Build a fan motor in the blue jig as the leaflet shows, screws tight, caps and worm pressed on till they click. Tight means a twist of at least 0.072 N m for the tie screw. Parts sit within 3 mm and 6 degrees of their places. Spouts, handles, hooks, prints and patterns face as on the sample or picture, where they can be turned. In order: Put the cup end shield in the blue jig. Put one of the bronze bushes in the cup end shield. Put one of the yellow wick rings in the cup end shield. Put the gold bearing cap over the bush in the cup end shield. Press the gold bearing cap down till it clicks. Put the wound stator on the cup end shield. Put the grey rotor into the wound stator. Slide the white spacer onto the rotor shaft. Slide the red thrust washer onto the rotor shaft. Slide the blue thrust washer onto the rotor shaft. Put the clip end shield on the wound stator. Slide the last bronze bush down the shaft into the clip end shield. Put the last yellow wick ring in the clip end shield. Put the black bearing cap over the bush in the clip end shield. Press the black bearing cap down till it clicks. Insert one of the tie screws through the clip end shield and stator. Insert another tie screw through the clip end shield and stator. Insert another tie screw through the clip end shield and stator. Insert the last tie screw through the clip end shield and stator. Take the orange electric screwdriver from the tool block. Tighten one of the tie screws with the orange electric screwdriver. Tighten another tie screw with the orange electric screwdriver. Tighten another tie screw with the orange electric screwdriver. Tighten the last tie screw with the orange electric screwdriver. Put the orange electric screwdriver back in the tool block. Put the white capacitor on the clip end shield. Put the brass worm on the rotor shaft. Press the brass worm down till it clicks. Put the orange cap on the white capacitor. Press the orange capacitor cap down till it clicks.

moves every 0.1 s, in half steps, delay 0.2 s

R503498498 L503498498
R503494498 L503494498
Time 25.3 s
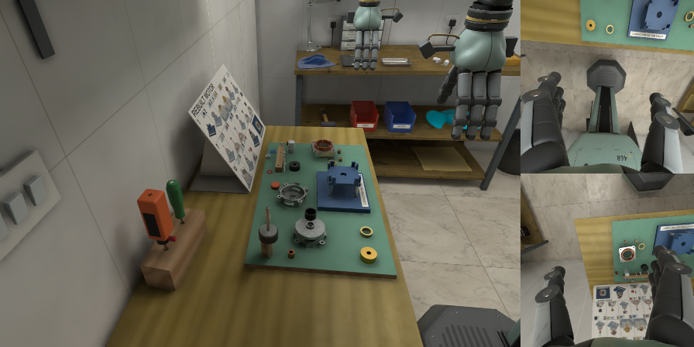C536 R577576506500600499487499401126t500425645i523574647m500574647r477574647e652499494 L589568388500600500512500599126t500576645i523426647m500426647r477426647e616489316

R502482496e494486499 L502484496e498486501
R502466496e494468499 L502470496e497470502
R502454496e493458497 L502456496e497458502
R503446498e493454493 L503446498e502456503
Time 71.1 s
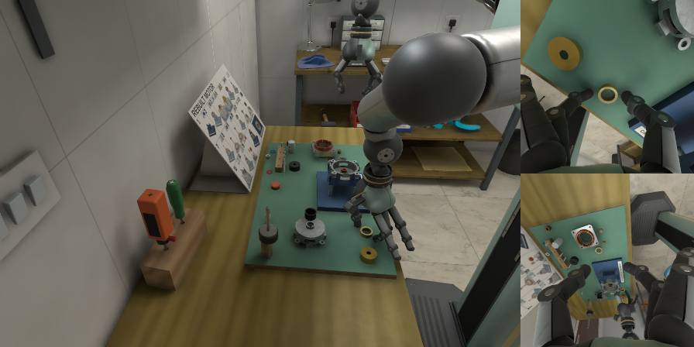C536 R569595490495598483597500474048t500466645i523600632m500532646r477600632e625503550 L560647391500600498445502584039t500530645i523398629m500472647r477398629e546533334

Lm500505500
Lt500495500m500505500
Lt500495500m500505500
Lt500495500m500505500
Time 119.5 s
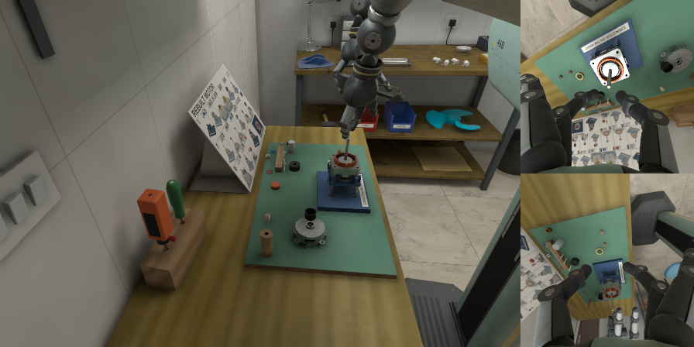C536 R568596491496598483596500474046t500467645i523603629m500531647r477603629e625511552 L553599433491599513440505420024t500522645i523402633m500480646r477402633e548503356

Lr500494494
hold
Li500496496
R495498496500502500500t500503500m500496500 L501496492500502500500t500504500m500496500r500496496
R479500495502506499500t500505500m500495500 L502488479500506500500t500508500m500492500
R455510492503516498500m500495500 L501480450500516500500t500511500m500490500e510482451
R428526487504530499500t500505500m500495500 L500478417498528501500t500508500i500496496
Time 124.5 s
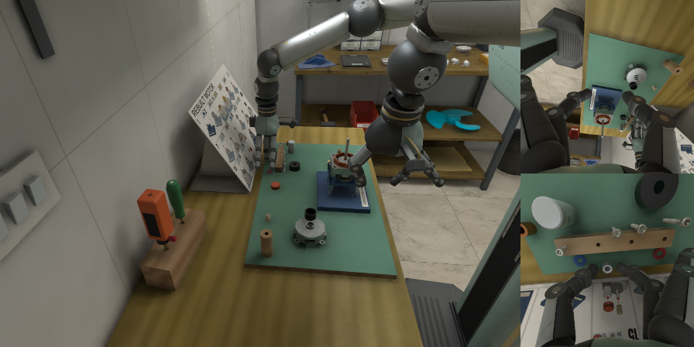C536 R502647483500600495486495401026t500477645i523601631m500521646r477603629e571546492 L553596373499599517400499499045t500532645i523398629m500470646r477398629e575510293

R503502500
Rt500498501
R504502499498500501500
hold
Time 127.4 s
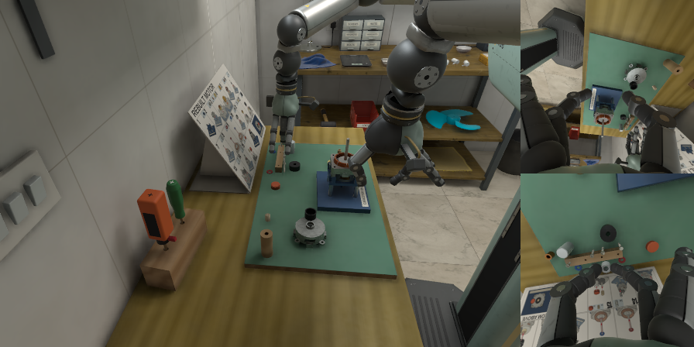C536 R519620466498600495474495404011t500483645i523596635m500512646r477595635e577524511 L553596373499599516400499499045t500532645i523398629m500470646r477398629e575509293

R575430430499516498500e506436488
R575432430499516498500i500499500e506440484
R575436430499516498500e504440475
R576442431499514498500e504446470
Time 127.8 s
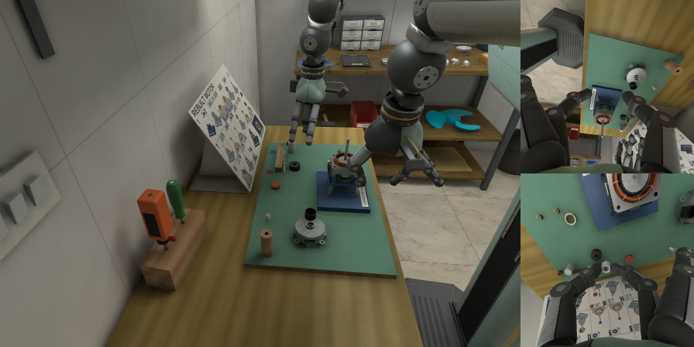C536 R534605451497600496463495407011t500483645i523596634m500512646r477595635e579510510 L553596373499599517400499499045t500532645i523398629m500470646r477398629e575510293

R570452436500512497500e500462473
R560466446500508497500e496482473
R546484458499506498500e494494477
R534502471
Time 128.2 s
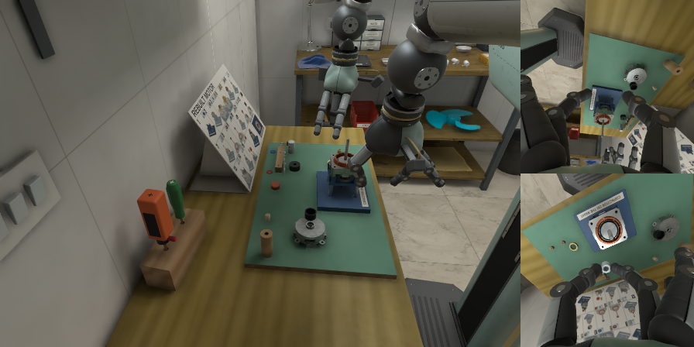C536 R549595436498600496455496411011t500483645i523595635m500512646r477595635e579501504 L553596373499599517400499499045t500532645i523398629m500470646r477398629e575510293

R518512485
R509514496
R504508502
hold
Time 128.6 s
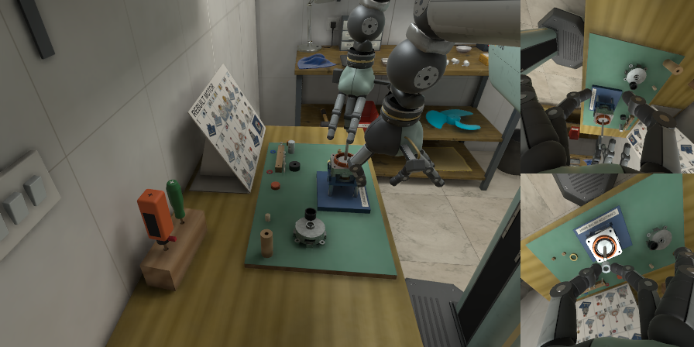C536 R554596432498600496453496412011t500483645i523595635m500512646r477595635e578502502 L553596373499599517400499499045t500532645i523398629m500470646r477398629e575510293

hold
hold
hold
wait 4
R501500502
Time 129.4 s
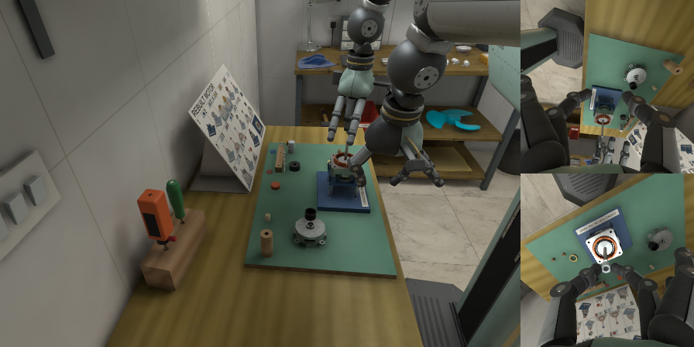C536 R554597432498600496453496412011t500483645i523595635m500512646r477595635e578502502 L553596373499599517400499499045t500532645i523398629m500470646r477398629e575510293

hold
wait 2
R501506502
R501514502
R502516503
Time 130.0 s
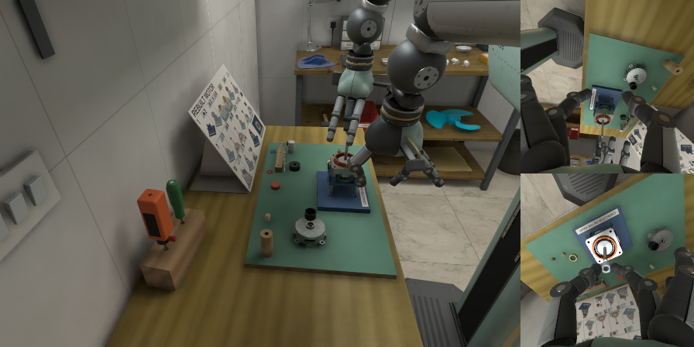C536 R553597432498600496453496412011t500483645i523595635m500512646r477595635e578503502 L553596373499599517400499499045t500532645i523398629m500470646r477398629e575510293

R502516503
R504514502
R503510500
R503506500501500502500
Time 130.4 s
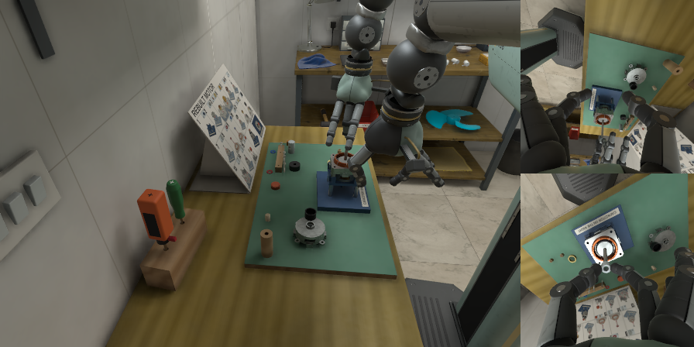C536 R553601433498600496453496412011t500483645i523595635m500512646r477595635e577505501 L553596373499599517400499499045t500532645i523398629m500470646r477398629e575510293

R503504500
R504502502
hold
hold
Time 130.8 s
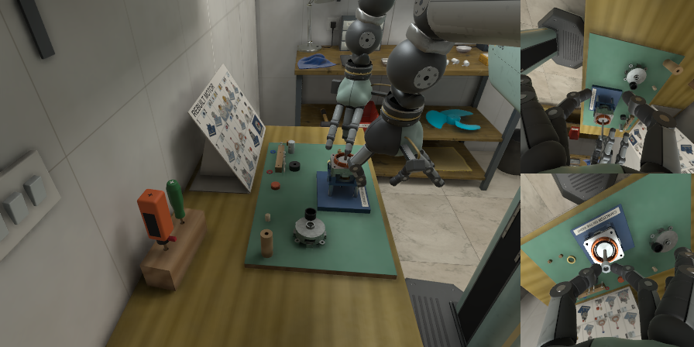C536 R553603432498600497453496412011t500483645i523595635m500512646r477595635e576506501 L553596373499599517400499499045t500532645i523398629m500470646r477398629e575510293

hold
hold
R503508500
R503520500
R504530502
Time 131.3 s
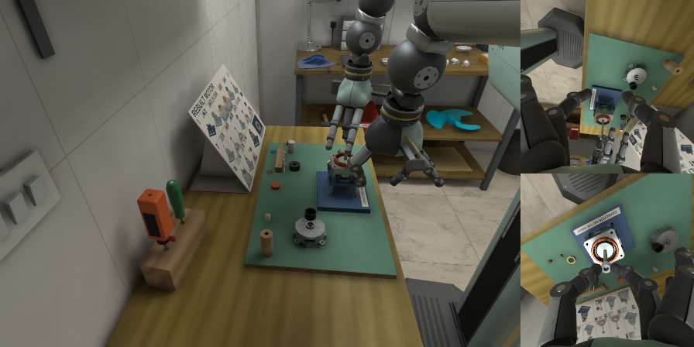C536 R553603432498600496453496412011t500483645i523595635m500512646r477595635e576506501 L553596373499599517400499499045t500532645i523398629m500470646r477398629e575510293

R502534503
R502538503
R504538502e493520493
R503530500
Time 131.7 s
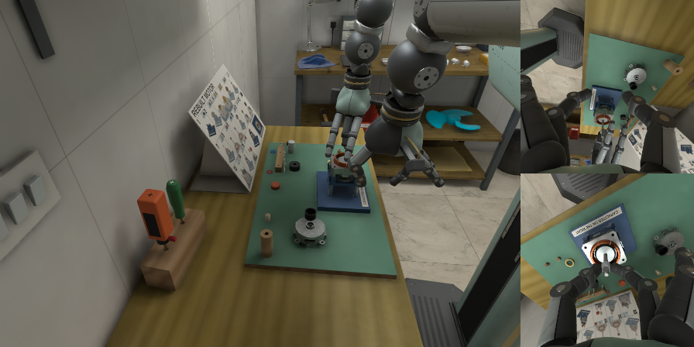C536 R553610433498600497453496412011t500483645i523595635m500512646r477595635e575511500 L553596373499599517400499499045t500532645i523398629m500470646r477398629e575510293

R503524500
R504516502
R502508503
hold
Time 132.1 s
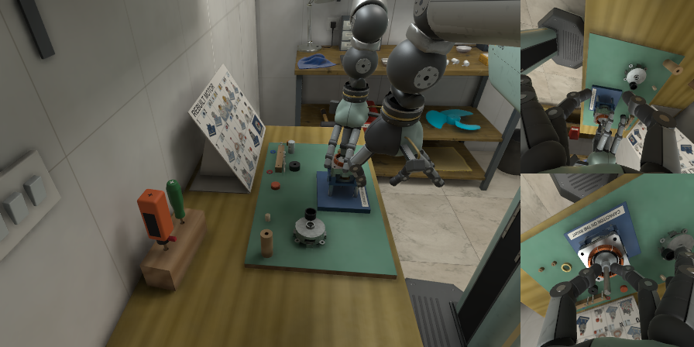C536 R553617432498600497453496412011t500483645i523595635m500512646r477595635e574514499 L553596373499599517400499499045t500532645i523398629m500470646r477398629e575510293

hold
hold
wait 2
Rt500501499m500498499
Rt500501500m500499500
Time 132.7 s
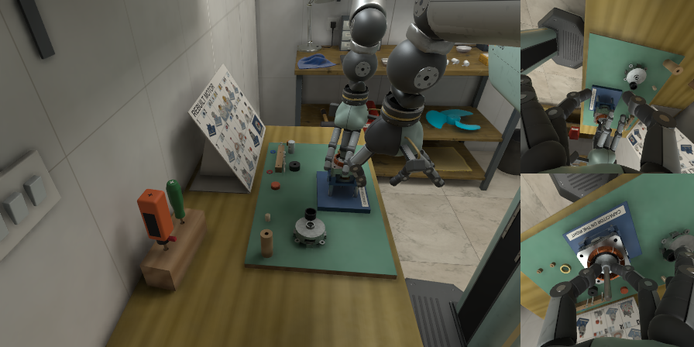C536 R553618433498600497453496412011t500483645i523595635m500512646r477595635e574515500 L553596373499599517400499499045t500532645i523398629m500470646r477398629e575510293

Rt500499500m500501500
hold
Rt500498500m500501500
Rt500498500m500502500
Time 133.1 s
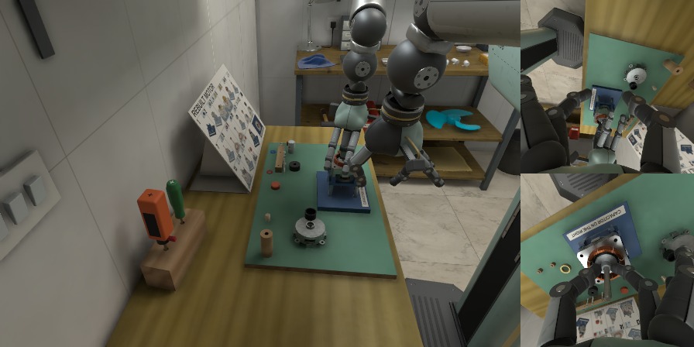C536 R553618433498600497453496412013t500482645i523595635m500513647r477595635e574515500 L553596373499599517400499499045t500532645i523398629m500470646r477398629e575510293

Rt500496500m500504500
Rt500498500i500502499m500505500r500502499
Rt500498500
Rm500502500
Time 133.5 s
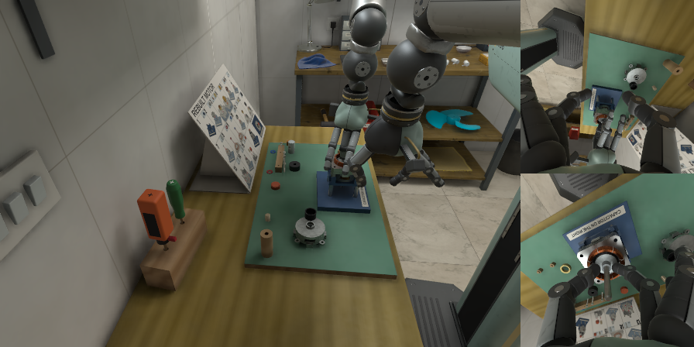C536 R553618433498600497453496412018t500480645i523596634m500516647r477595635e574515500 L553596373499599517400499499045t500532645i523398629m500470646r477398629e575510293

R504494502t500498500
R504486502
R503468500t500499500i500501499r500501499
R501446502t500501500i500503497r500503497
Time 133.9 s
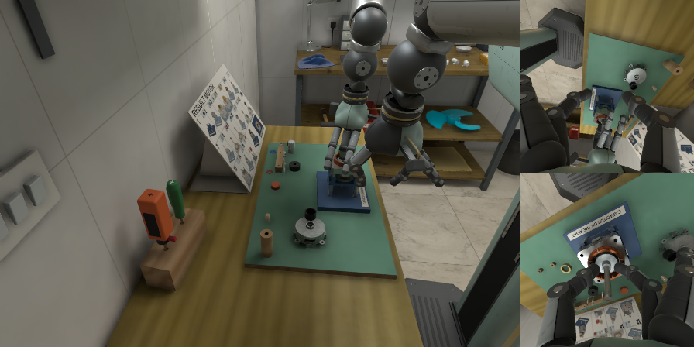C536 R553616433498600497453496412021t500479645i523597634m500518647r477597634e574514500 L553596373499599517400499499045t500532645i523398629m500470646r477398629e575510293

R501436502i500504497r500504496
R503438500i500504497r500504497
R503452500i500503498r500503498e509468499
R501468502r500502499
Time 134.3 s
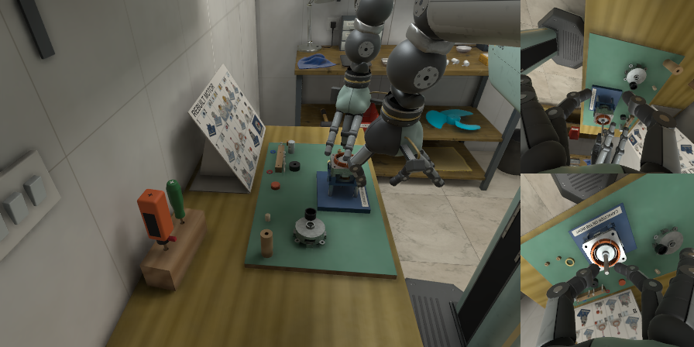C536 R553604433497600496453496412021t500479645i523602630m500518647r477601631e576507501 L553596373499599517400499499045t500532645i523398629m500470646r477398629e575510293

R501482502
hold
Rr500501499
hold
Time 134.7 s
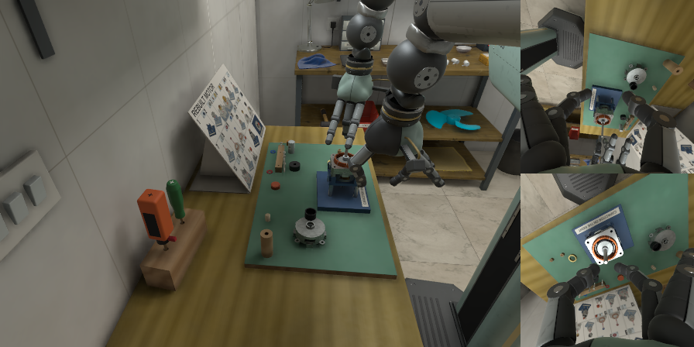C536 R553599433498600496453496412021t500480645i523602630m500518647r477602630e577503501 L553596373499599517400499499045t500532645i523398629m500470646r477398629e575510293

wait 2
Rt500497501m500503501
Rt500484505m500516504
Rt500467505m500536504
R504498502t500452500m500548500
Rt500456496m500541496
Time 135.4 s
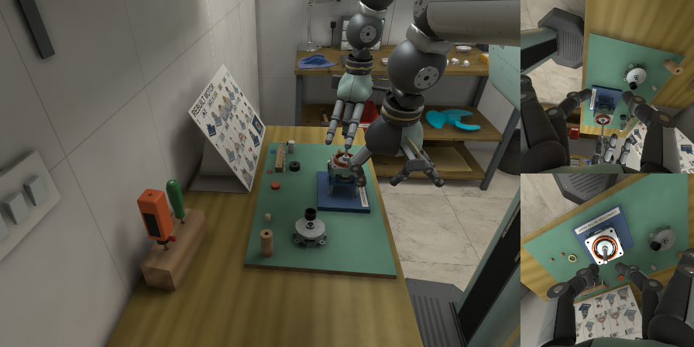C536 R553599433498600496453496412036t500473648i523602629m500527649r477602630e577503501 L553596373499599517400499499045t500532645i523398629m500470646r477398629e575510293

Rt500470494
hold
hold
hold
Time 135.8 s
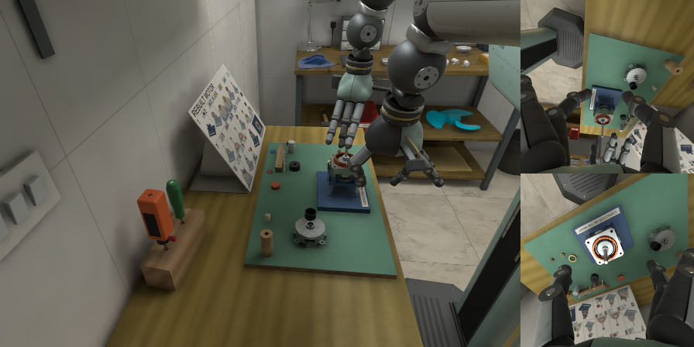C536 R553599433498600496453496412126t500428647i523602629m500572648r477602630e577503501 L553596373499599517400499499045t500532645i523398629m500470646r477398629e575510293

R500498503t500502500m500497500r500501499
R495496506500498500500t500506500m500494500
R486500512500494500500t500509500m500491500
R477508516501492502500t500510499m500490499
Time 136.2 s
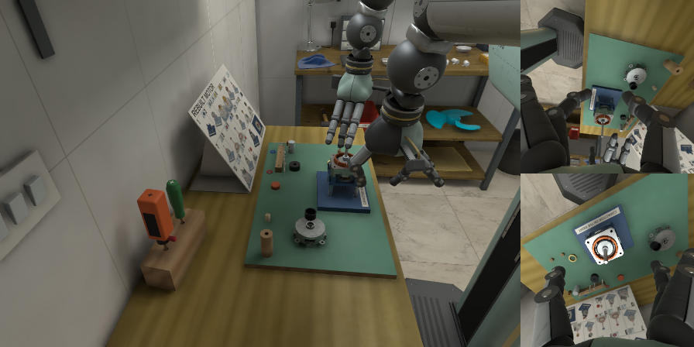C536 R553599433498600496453496412126t500426645i523602629m500571647r477601630e577503502 L553596373499599517400499499045t500532645i523398629m500470646r477398629e575510293

R469516522501488502500t500509499m500490499
R461522525501482502500t500508499m500490499
R456528528501476502500t500507500m500490500
R455532529501472502500t500506500m500489500
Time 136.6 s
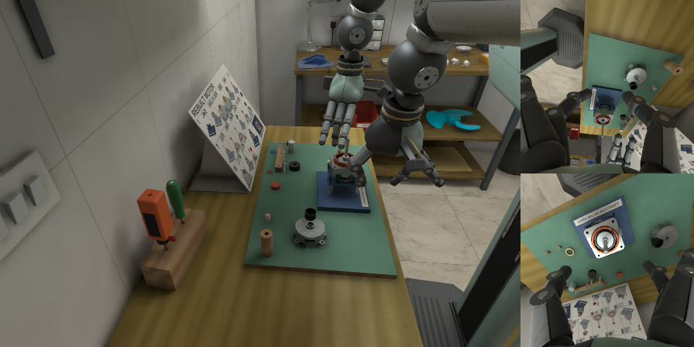C536 R547602436498600497461496408103t500438645i523602629m500559647r477601631e577505502 L553596373499599517400499499045t500532645i523398629m500470646r477398629e575510293

R453534531502468503500t500507500m500488499e495510496
R456532531501466504500t500508500m500488494e495508493
R456532528501464504500t500508500m500488490
R458534527501464504500t500508500m500489487
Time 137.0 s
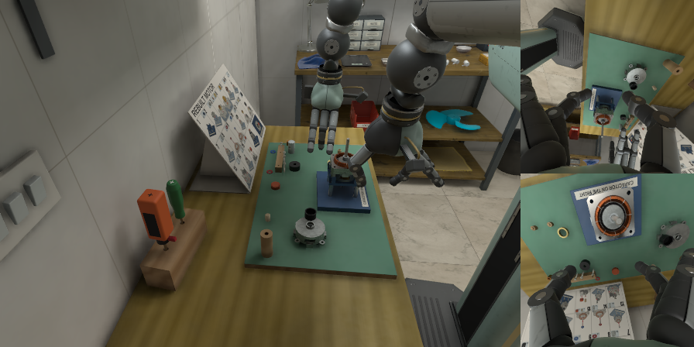C536 R536609443497600497482497402083t500445645i523602629m500546646r477601631e576508501 L553596373499599516400499499045t500532645i523398629m500470646r477398629e575510293

R458532527501464504500t500509497m500490489
R461532528501464504500t500509494m500490494
R461534528501462504500t500509490m500490497
R462536527501462504500t500509488m500494499
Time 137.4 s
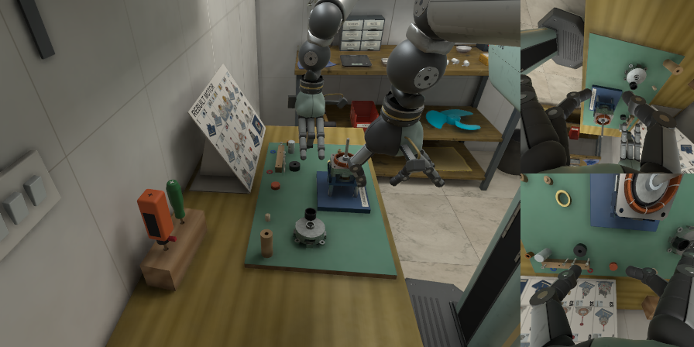C536 R526617448495600497510497401059t500454644i523602629m500531632r477601631e574511500 L553596373499599517400499499045t500532645i523398629m500470646r477398629e575510293

R461536528501464504500t500510489m500495500
R460538526501464504500t500510492
R460538526500466503500t500508496m500498500e490540490
R463540524500468503500t500507499e491552494
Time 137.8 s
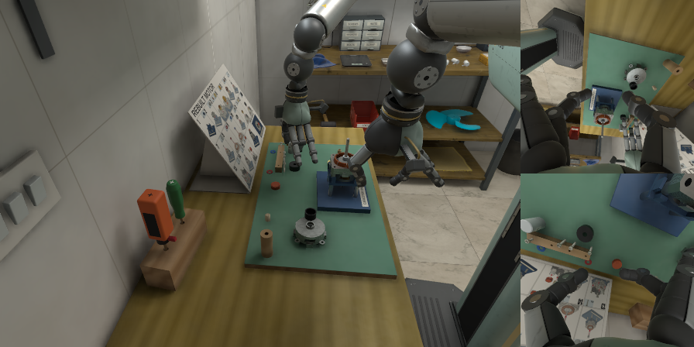C536 R516625454494600495538498407039t500466631i523602629m500523631r477601631e572516497 L553596373499599517400499499045t500532645i523398629m500470646r477398629e575510293

R466540524499472506500t500506501e493550493
R469538522500476503500t500504500m500498499e491550487
R475534517500482503500t500506499i500498501m500493497r500499500e494546485
R482530513500486503500t500501500i500500499m500500501r500502498e494538485
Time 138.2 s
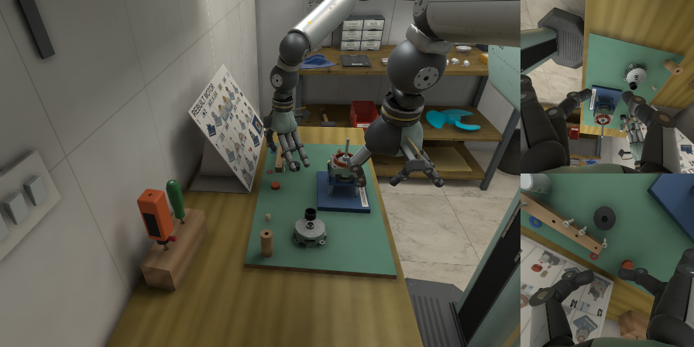C536 R508635459493600493558499419029t500474629i523602629m500522631r477601631e571527495 L553596373499599517400499499045t500532645i523398629m500470646r477398629e575510293

R487524509501490502500t500501499i500499500m500498499r500502498
R493524507501494502500t500500501i500502498m500503501
R496520505500496503500i500501500r500504496
R500514503498496501500
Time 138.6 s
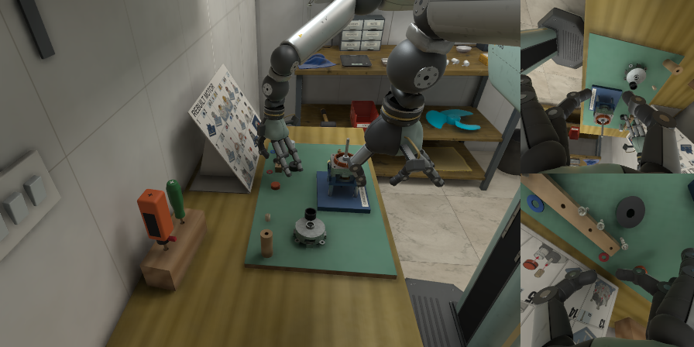C536 R503641461493599493566499425024t500477628i523601630m500519630r477599632e570533493 L553596373499599517400499499045t500532645i523398629m500470646r477398629e575510293

R501508502i500501500r500503497e501522494
R503506500r500502498e499522496
hold
hold
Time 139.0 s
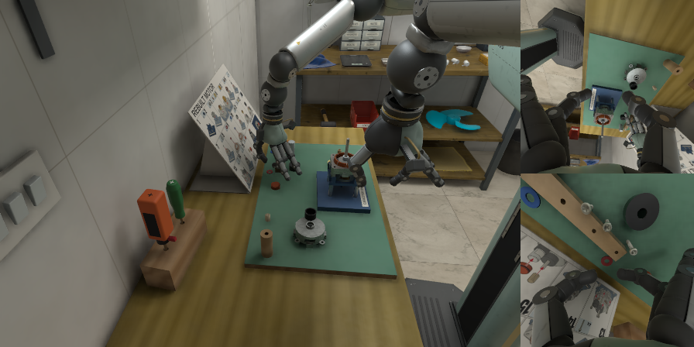C536 R503645462493599492567499426026t500477629i523603629m500521630r477599632e570537492 L553596373499599517400499499045t500532645i523398629m500470646r477398629e575510293

Rr500503498
hold
Rr500504496
Rr500503497
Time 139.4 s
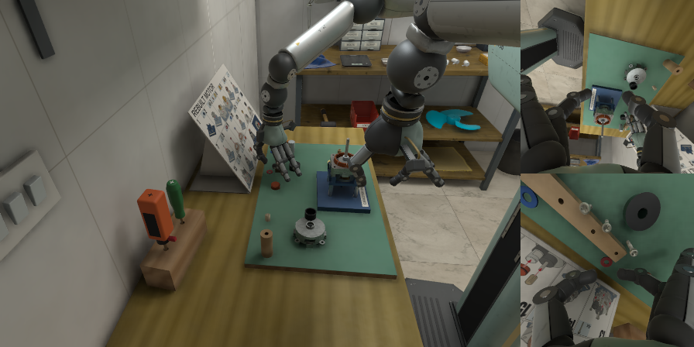C536 R503645462493599492567499426026t500477629i523602630m500521630r477600632e570537492 L553596373499599517400499499045t500532645i523398629m500470646r477398629e575510293

hold
hold
R503506500
R503516500
R503522500
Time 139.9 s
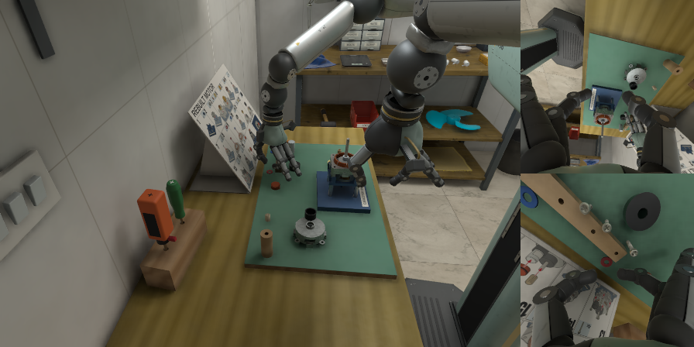C536 R503645462493599492567499426026t500477629i523602630m500521630r477602629e570537492 L553596373499599517400499499045t500532645i523398629m500470646r477398629e575510293

R503522500
R503518500
R504512502
R504504502
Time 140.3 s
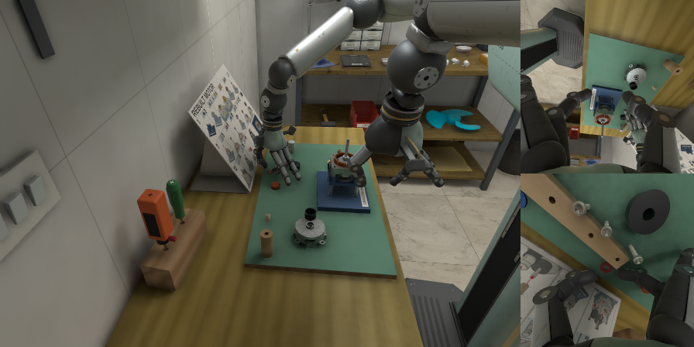C536 R503650461493599492567499426026t500477629i523602630m500521630r477602629e570541490 L553596373499599517400499499045t500532645i523398629m500470646r477398629e575510293

hold
R504500502
Ri500502498
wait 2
Rt500503500i500501499m500497501
Rt500505500m500496501
Rm500495500
Rt500504500m500495500
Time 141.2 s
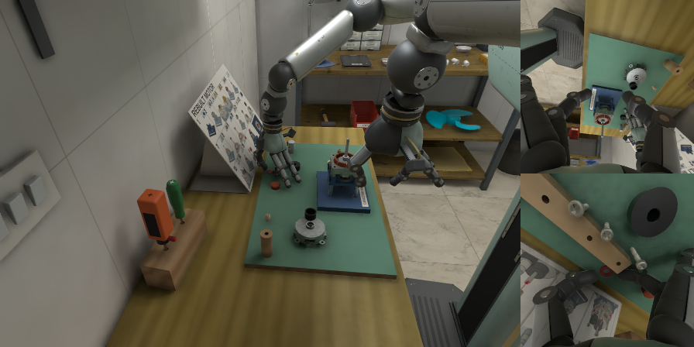C536 R502651462493599492567499426024t500478629i523602630m500520631r477602629e570542490 L553596373499599517400499499045t500532645i523398629m500470646r477398629e575510293

Rt500503500m500495500
Rt500503500m500495500
Rt500503500m500495500
Rt500499500m500499500
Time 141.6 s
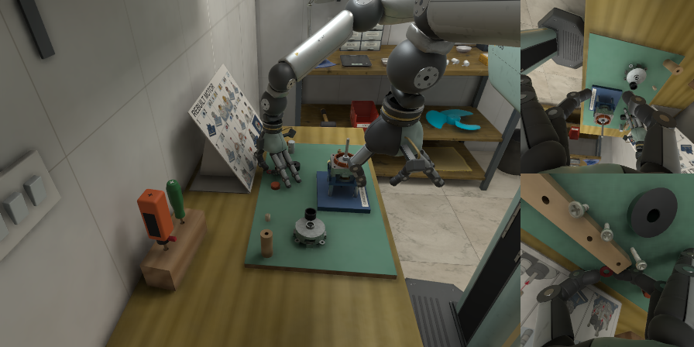C536 R502651462493599492567499426014t500482629i523602630m500514631r477602629e570542490 L553596373499599517400499499045t500532645i523398629m500470646r477398629e575510293

Rt500501499i500499500m500496498r500498502
Rt500502498i500496503m500495497r500494505
Ri500494505
R501500502501500502500t500504498i500493506m500494497r500494505
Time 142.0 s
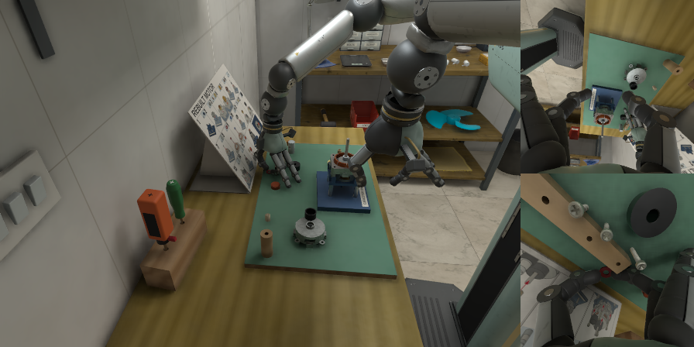C536 R503651462493599492567498426012t500482629i523600631m500512631r477601631e570542490 L553596373499599517400499499045t500532645i523398629m500470646r477398629e575510293

Ri500493505r500494505
Ri500493505r500493505
Ri500492506r500493505
R501494504i500494505
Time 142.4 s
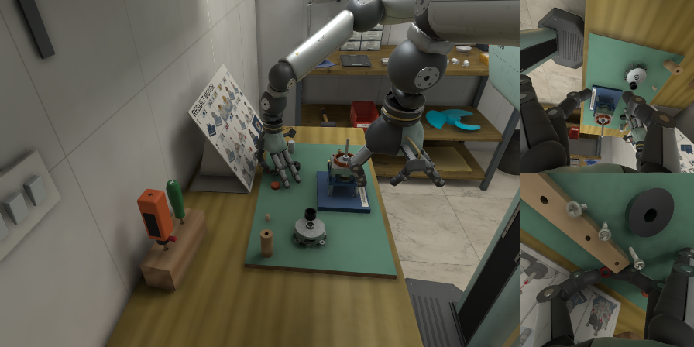C536 R503651461494599491567498426012t500482629i523599632m500512631r477594636e570542490 L553596373499599517400499499045t500532645i523398629m500470646r477398629e575510293

R501482504r500494504
R501464504i500494505
R503440500
R509414496i500497502r500497501
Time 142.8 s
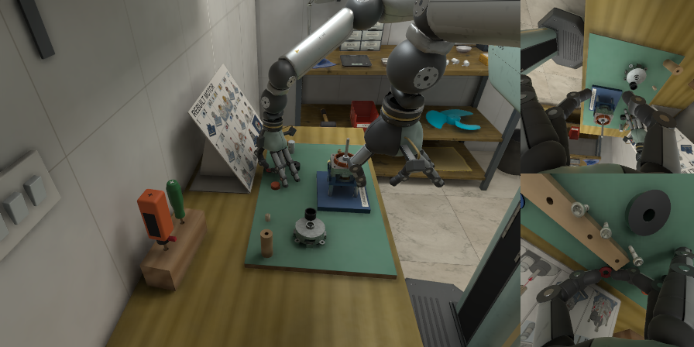C536 R503648462493599492567499426012t500482629i523594637m500512631r477589640e570539492 L553596373499599517400499499045t500532645i523398629m500470646r477398629e575510293

R521396492
R534390486r500497501
R545392478i500498501r500496502
R559400468e517434525
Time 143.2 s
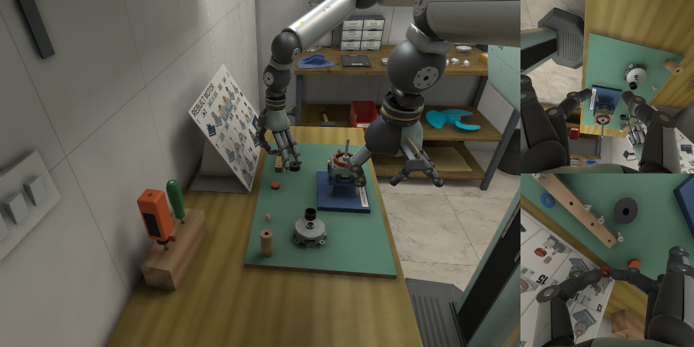C536 R506626460492599492567500426012t500482629i523591639m500512631r477585641e572524500 L553596373499599517400499499045t500532645i523398629m500470646r477398629e576510293

R571414462500500497500i500497501e518440519
R581426455i500497502e518452519
R590438451i500496502e516464516
R597450446i500495502e514466510
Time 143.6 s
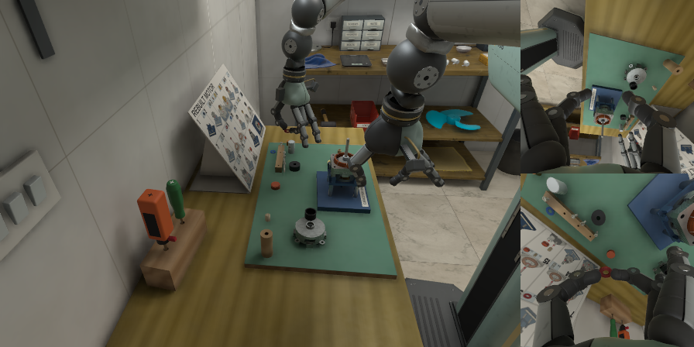C536 R521607451492599493567500426012t500482629i523587640m500512631r477582643e577511506 L553596373499599517400499499045t500532645i523398629m500470646r477398629e575510293

R600464447i500497501
R596474449i500498501
R587486453
R571498462
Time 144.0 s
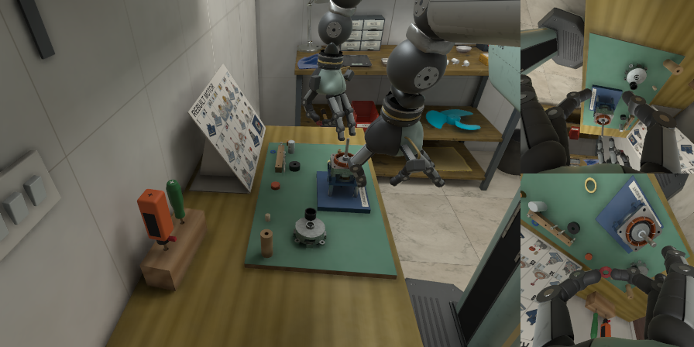C536 R542598440492599493567500426012t500482629i523583642m500512631r477582643e579505508 L553596373499599517400499499045t500532645i523398629m500470646r477398629e575510293

R554506472
R533512484
R517514493499500498500
R506510498
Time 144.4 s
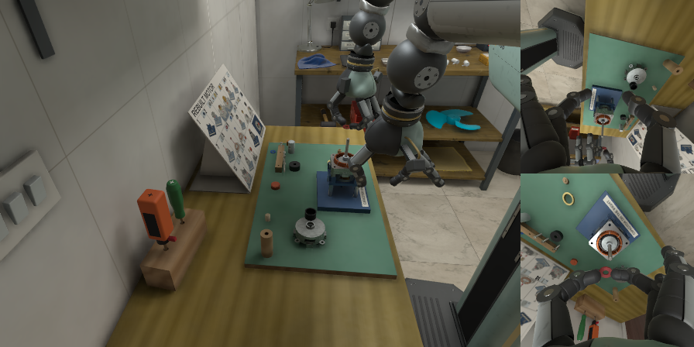C536 R554599433493600493567500426012t500482629i523583643m500512631r477582643e578506505 L553596373499599517400499499045t500532645i523398629m500470646r477398629e575510293

R503504500
hold
hold
hold
hold
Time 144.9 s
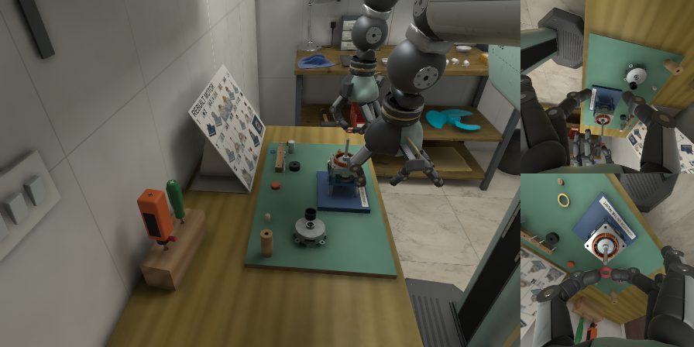C536 R554601433493600493567499426012t500482629i523583643m500512631r477582643e578507505 L553596373499599517400499499045t500532645i523398629m500470646r477398629e575510293

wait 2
R502508503
R502516503502500499500
R501520502
R503518500e495506493
R503514500
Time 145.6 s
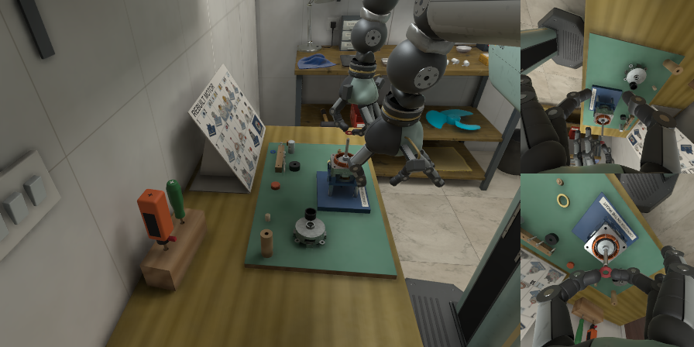C536 R554603433494600494567500426012t500482629i523583643m500512631r477582643e577508504 L553596373499599517400499499045t500532645i523398629m500470646r477398629e575510293

R504510502
R504508502
hold
R501502502
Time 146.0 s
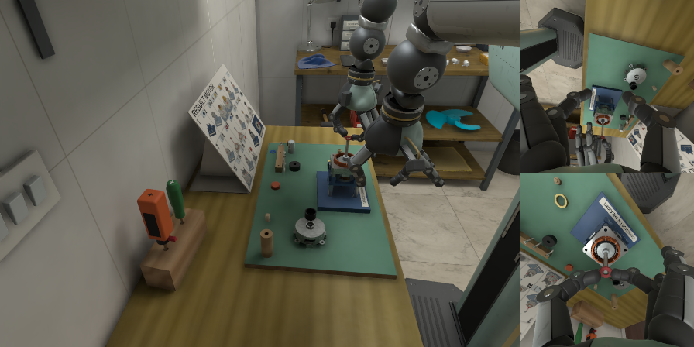C536 R554606433494600494567500426012t500482629i523583643m500512631r477582643e576509504 L553596373499599517400499499045t500532645i523398629m500470646r477398629e575510293

hold
hold
hold
hold
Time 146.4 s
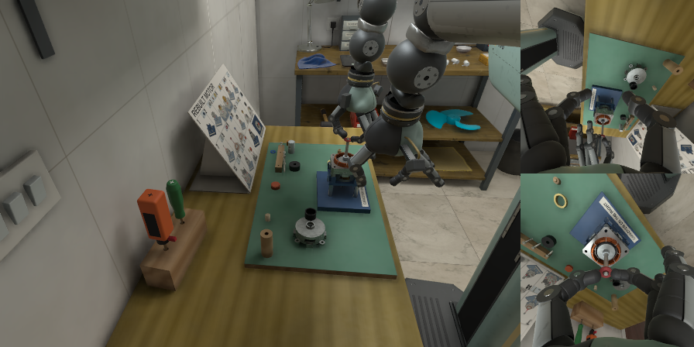C536 R554607433494600494567500426012t500482629i523583643m500512631r477582643e576510504 L553596373499599517400499499045t500532645i523398629m500470646r477398629e575510293

R504510502
R504522502
R503532500
R501538502
R502538503
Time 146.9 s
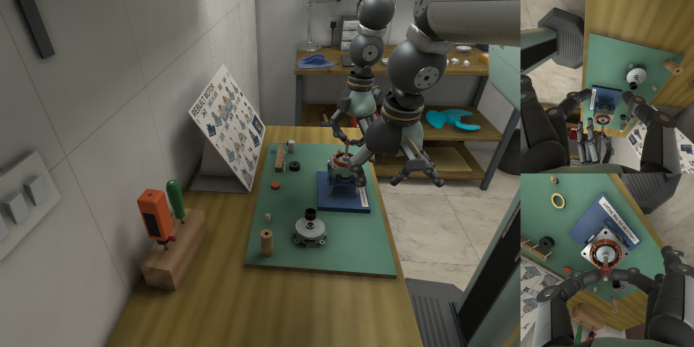C536 R554612433494600494567500426012t500482629i523583643m500512631r477582643e575513503 L553596373499599517400499499045t500532645i523398629m500470646r477398629e575510293

R503530500
R503518500
R502510503
R502504503
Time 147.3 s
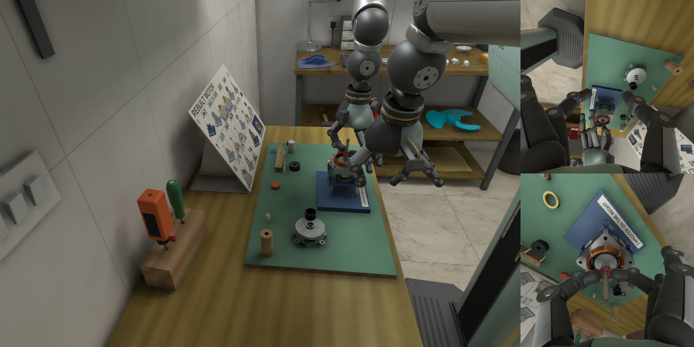C536 R554619433494600494567500426012t500482629i523583643m500512631r477582643e574517503 L553596373499599517400499499045t500532645i523398629m500470646r477398629e575510293

hold
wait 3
Rt500502499m500497499
Rt500501500m500499500
Rt500499500m500501500
